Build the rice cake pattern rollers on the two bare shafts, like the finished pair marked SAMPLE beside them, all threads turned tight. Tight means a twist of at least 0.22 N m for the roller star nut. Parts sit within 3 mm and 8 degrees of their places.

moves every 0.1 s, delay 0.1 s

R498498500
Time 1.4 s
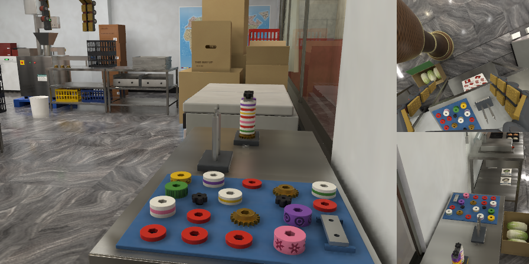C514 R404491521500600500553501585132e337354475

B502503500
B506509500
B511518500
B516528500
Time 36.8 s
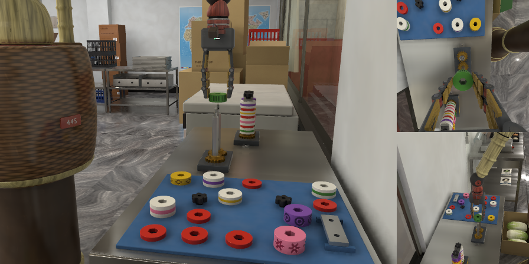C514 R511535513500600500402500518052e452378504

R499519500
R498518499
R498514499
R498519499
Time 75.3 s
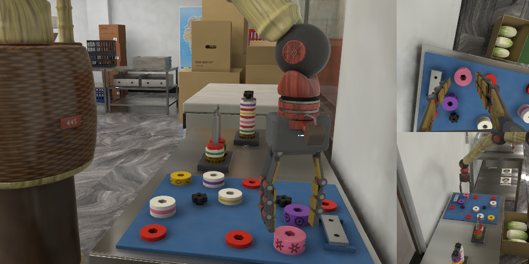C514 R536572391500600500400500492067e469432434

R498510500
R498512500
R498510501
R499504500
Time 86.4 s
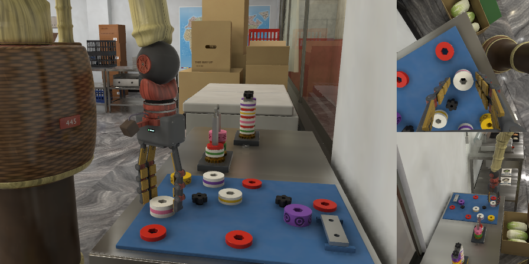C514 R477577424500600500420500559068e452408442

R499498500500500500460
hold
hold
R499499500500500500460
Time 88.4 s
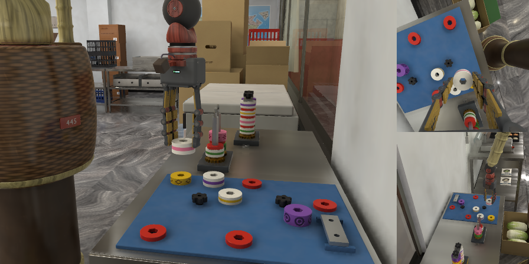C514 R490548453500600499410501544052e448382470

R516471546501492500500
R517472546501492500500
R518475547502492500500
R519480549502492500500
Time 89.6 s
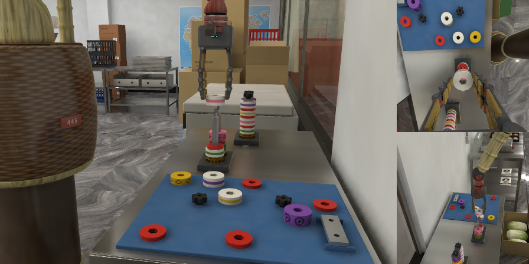C514 R509533500500600500402500519052e448376496

hold
R499505501
R499512500
R499518499
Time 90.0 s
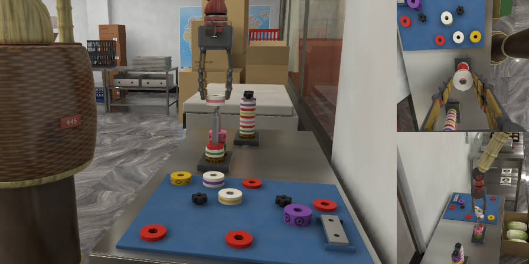C514 R509534500500600500402500519052e449377496

R499519499
R498517500
R498515500
R498522500
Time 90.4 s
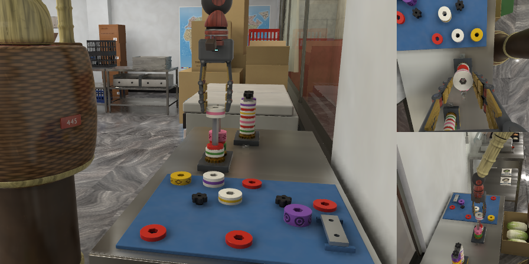C514 R509542500500600500402500519052e454383497

R499531500
R499535500
R499533500
R499523500
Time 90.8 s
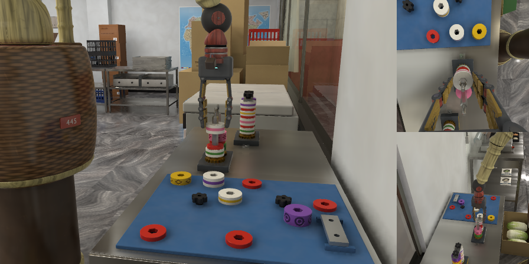C514 R509555500500600500402500519052e461392497

R499512500
R499503500
hold
R499499500
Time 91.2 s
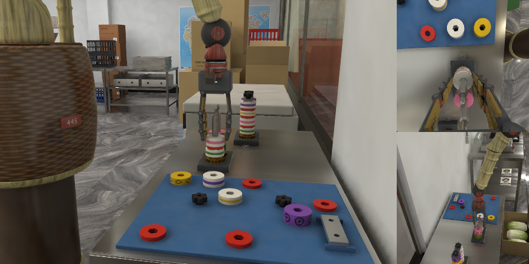C514 R509563500500600500402500519052e464398497

hold
R499499500500500500513
hold
hold
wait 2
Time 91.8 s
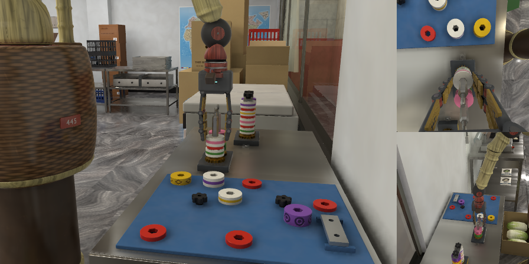C514 R509563500500600500402500519053e464398497

R498499499
hold
hold
R498497500
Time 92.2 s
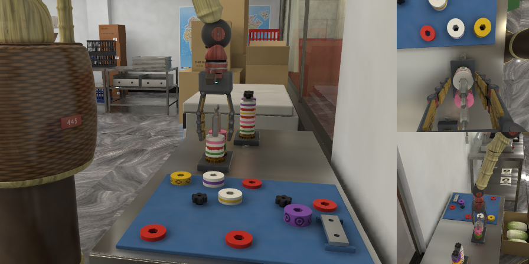C514 R509563500500600500402500518065e464398497

R499491500
R499482500
R499468500
R498456499
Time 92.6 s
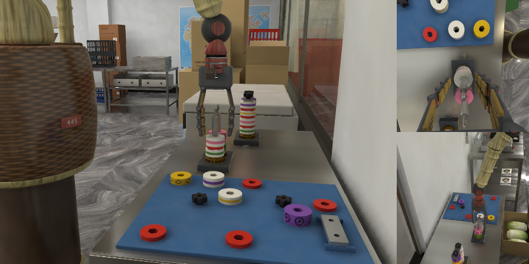C514 R509558500500600500402500519065e462395497

R498449496
R498450490500500501497
R500465474
R502485457
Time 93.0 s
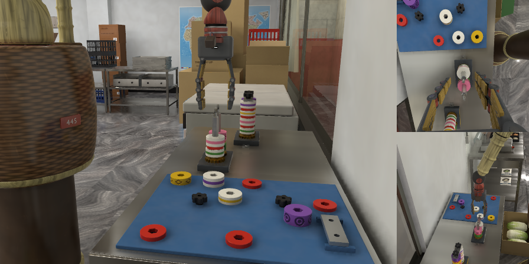C514 R509538497501600500402501518065e452381495

R503502448500501500500
R503510446
R501514448499501500500
R501516450
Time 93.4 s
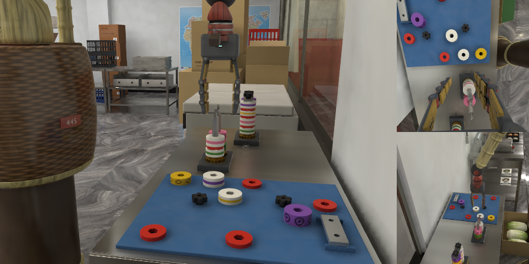C514 R511539475500600501402500519062e452381484

R501517450
R500517449499501500500
R501516448
R501517448
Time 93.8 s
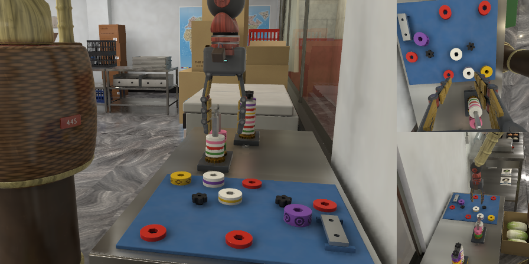C514 R512548450500600501402499521062e457390467

R501517448
R501517449499501499500
R502517449
R502517449
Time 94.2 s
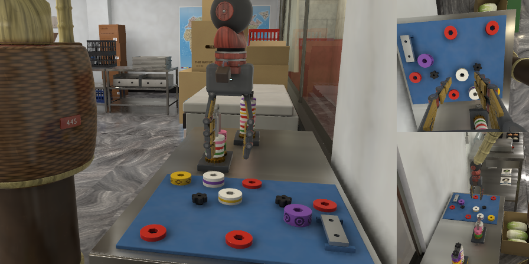C514 R512555431500600501402500521062e459396457

R502517449
R501517450499501500500
R501519451
R501520455
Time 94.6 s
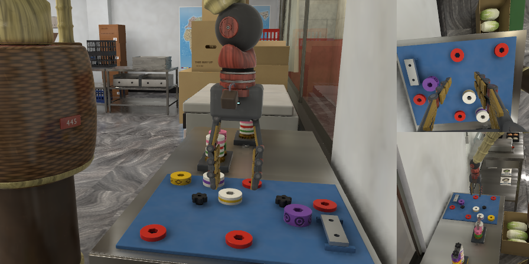C514 R514563409500600501403499522062e460407444

R501522466
R500522477
R499518488
R499511495
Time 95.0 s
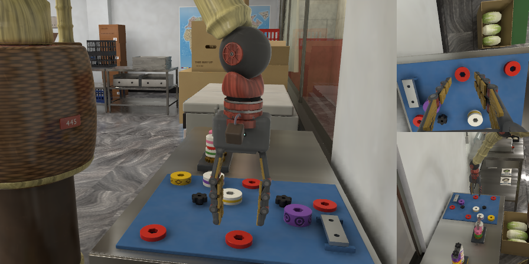C514 R514573395499600501403499522062e461419434

R499504500
hold
hold
hold
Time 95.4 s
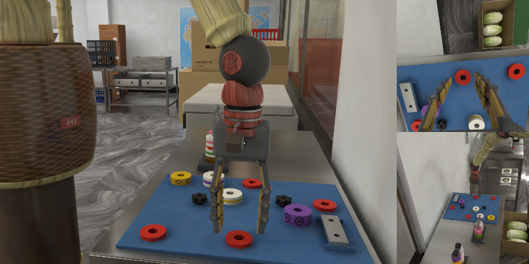C514 R514576395500600500403500522062e462422433

R499505500
R499511500
R498512501
R499508501
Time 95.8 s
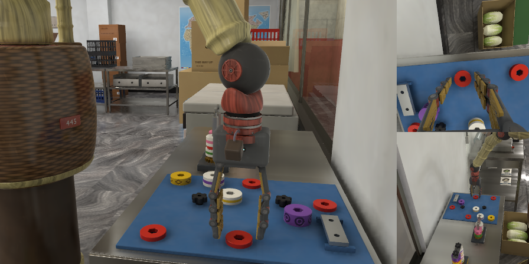C514 R514580395500600500403500522062e462426433

hold
R498500501
hold
R499498500500500500460
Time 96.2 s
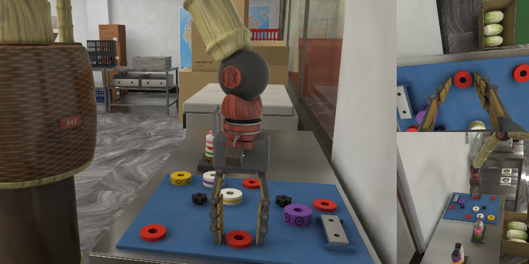C514 R514581395500600500403500522062e463426433

R499498500500500500460
R499498500500500500460
hold
hold
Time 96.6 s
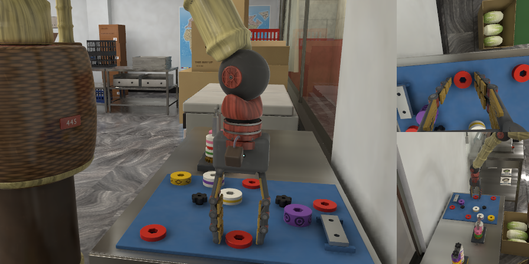C514 R514581395500600500403500522061e463427433

R499498500500500499460
R499499500500500499460
R498499500500500500490
R498499500500500500490
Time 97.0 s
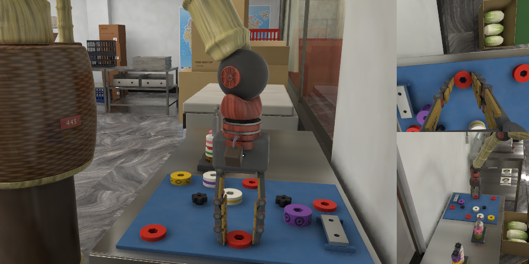C514 R514581395500600500403500522048e463427433

R499499500500500500490
R499498500
R499491500
R498483503
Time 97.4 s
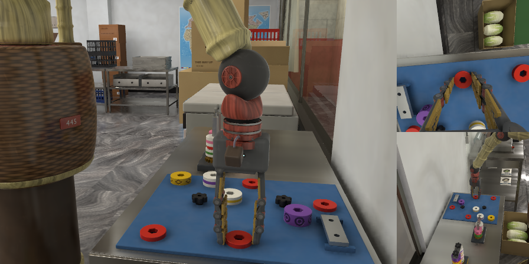C514 R514581395500600500403500522047e463427433

R498472513
R498466526
R498468538
R497474547
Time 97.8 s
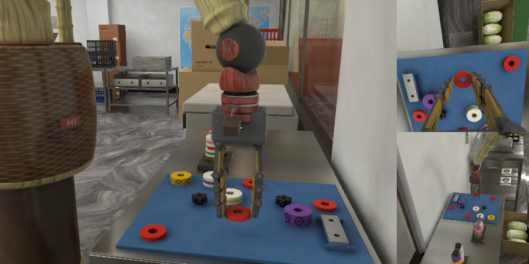C514 R514569402501600499403501522047e461416437

R497477550
R498477550
R498477550501499500500
R497477549
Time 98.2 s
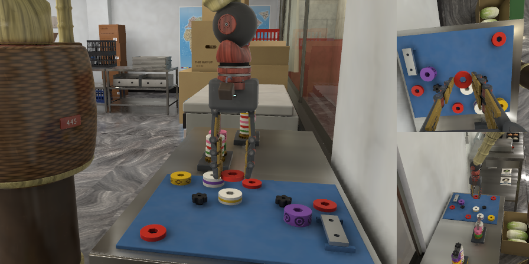C514 R514559424501600499402501522047e460403450

R496477549
R497476550
R497477550501499501500
R497477550
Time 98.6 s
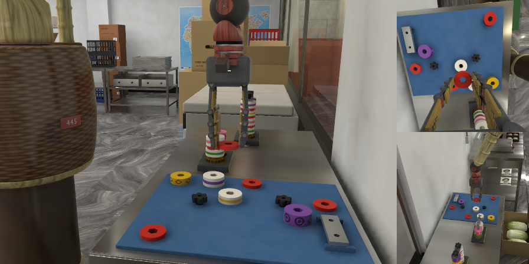C514 R513550446501600499402501521047e458393464

R497477550
R497477550
R496478550501499500500
R497480551
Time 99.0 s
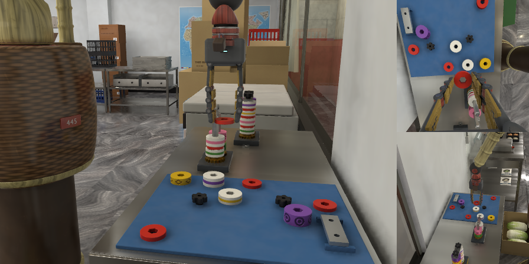C514 R513540468500600499402500520047e454384477

R497485552
R498490553
R497496554
R497499554501499500500
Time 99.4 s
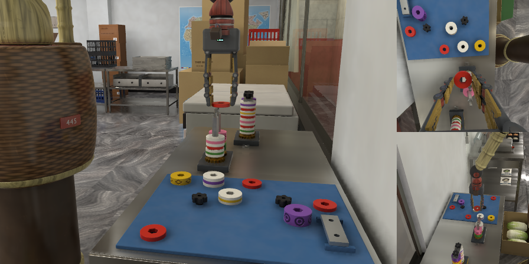C514 R512535494500600499402501520047e451379493

R497501549
R497501542
R497501528
R498500516
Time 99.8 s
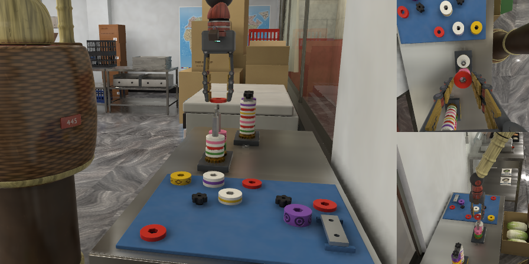C514 R512536511500600499402501519047e451380502

R498499506
R499498501
hold
hold
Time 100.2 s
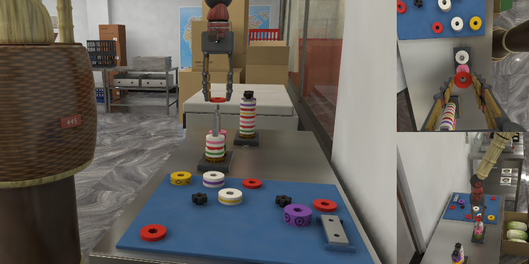C514 R512536513500600500402500519047e451380504

R499503501500499500500
R499509501
R499516500
R499519499
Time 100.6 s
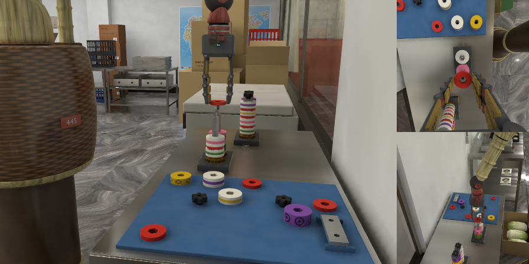C514 R512539514500600500402500518047e453382504

R498516499
R498512500
R498514500
R499520500
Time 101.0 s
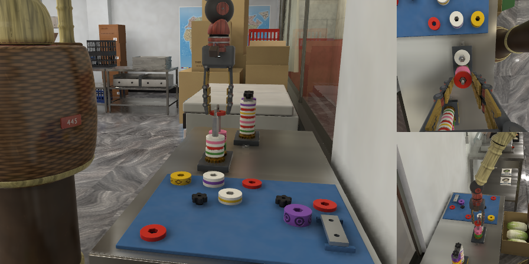C514 R512547514500600500402500518047e456387505

R498524500
R499525500
R499518500
R499509500
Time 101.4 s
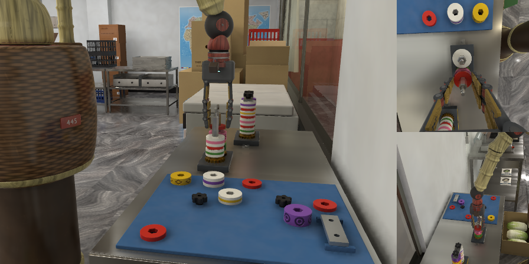C514 R512558514500600500402500518047e462394506

hold
R498499500
hold
hold
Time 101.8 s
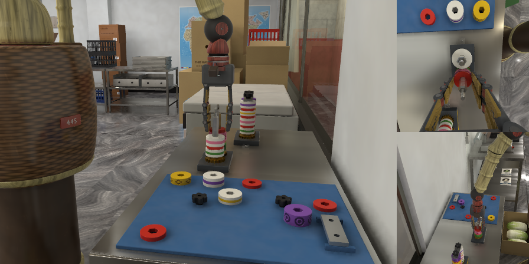C514 R512559514500600500402500518047e463396506

R499500500500500500513
hold
hold
hold
hold
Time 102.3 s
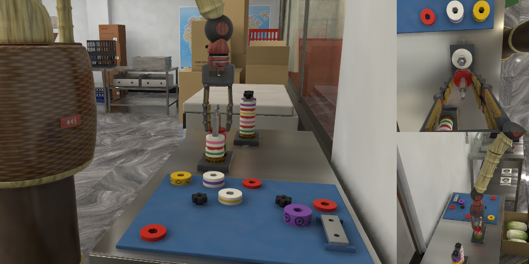C514 R512559514500600499402500518047e463397506

hold
hold
hold
R498496499
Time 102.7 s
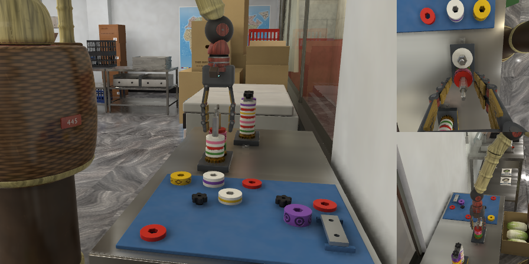C514 R512560514500600499402500518060e463397506

R498490499
R498482500
R499468500
R499456498501499500500
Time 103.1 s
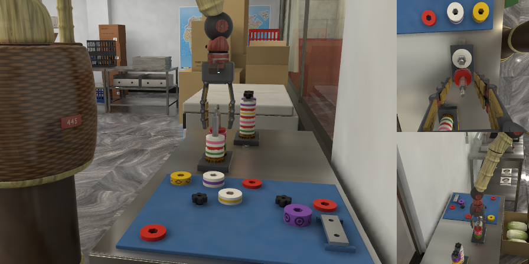C514 R512556514500600500402500518060e461394506

R502451489501498500500
R505457477500496501500
R512474464499492501500
R516493454500489501503
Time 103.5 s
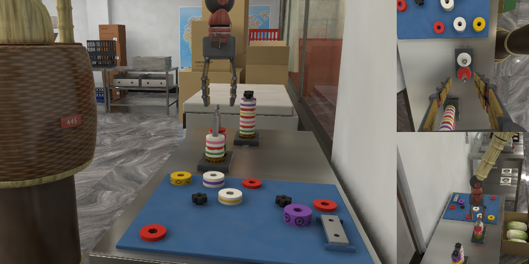C514 R513538509501600500401501515060e453381501

R517508450500488500500
R517516451499488500500
R514524455499488500500
R512529459499488499500
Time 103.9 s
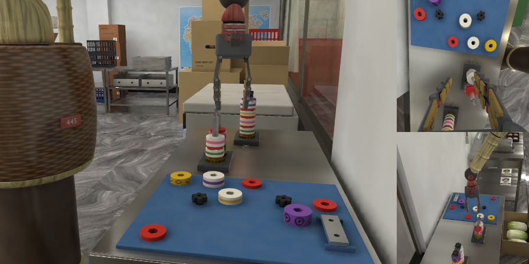C514 R521540488499600501400499498062e458385490

R511532461499488499500
R511534462499488499500
R511535464499488499500
R509535468499489499500
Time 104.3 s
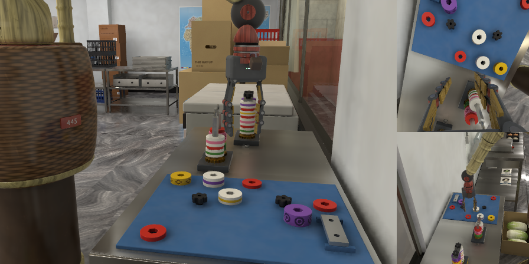C514 R526554471499600501402499480063e466398480

R507532477
R503528486499498499500
R501519494
R499511498
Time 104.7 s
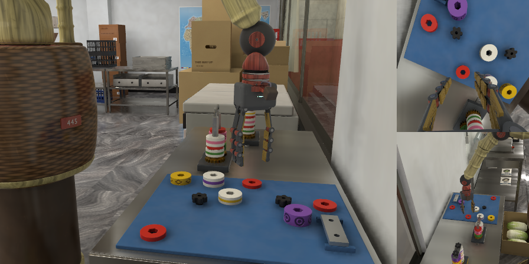C514 R530568460499600500405499470063e472411473

R499504499500500499500
hold
hold
hold
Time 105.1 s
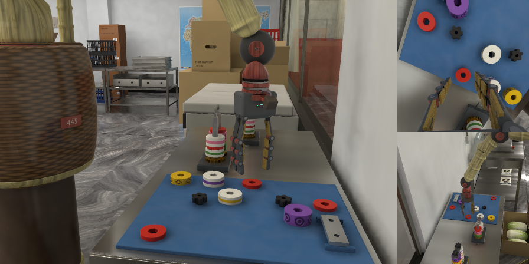C514 R530572460500600500405500469063e473413472

R498504500
R498509500
R499515499
R499518498
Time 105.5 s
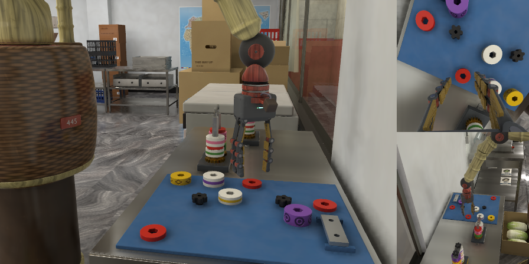C514 R530575460500600500405500469063e475417472

R498515499
R499508499
hold
R498499500
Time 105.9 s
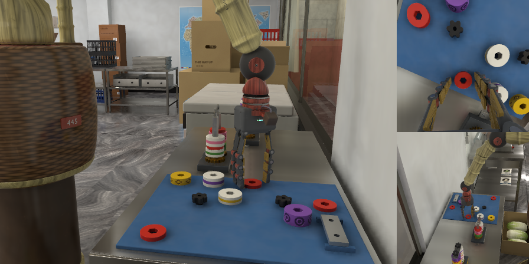C514 R530581459500600500405500469063e476421471

R498498500500500499460
R498498500500500500460
R498498500500500500460
hold
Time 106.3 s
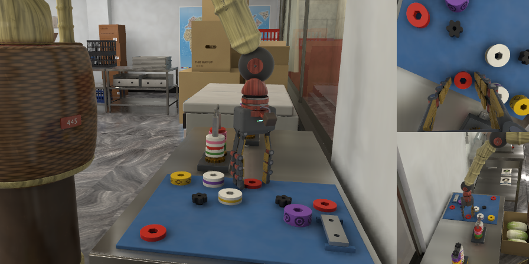C514 R530581459500600500405500469063e476421471

R499499500500500500460
R499498499500500500460
R498498499500500500490
R498498500500500500490
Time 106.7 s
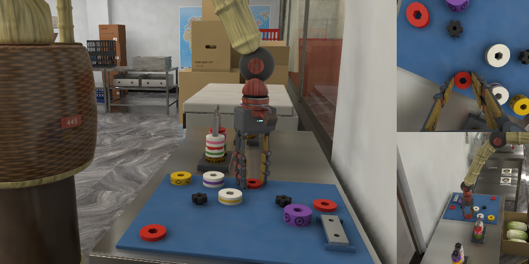C514 R530581459500600500405500469048e476421471

R499498500500500500490
R499498500
R499497500
R498491500
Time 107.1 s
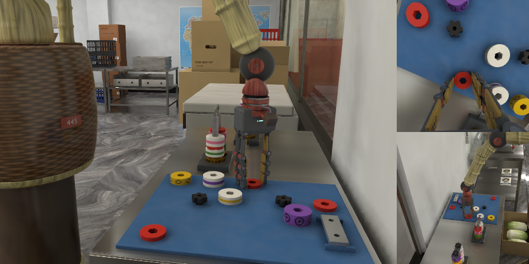C514 R530581459500600500405500469047e476421471

R498482500
R497468503500501499500
R495457507500503500500
R489452516500507501500
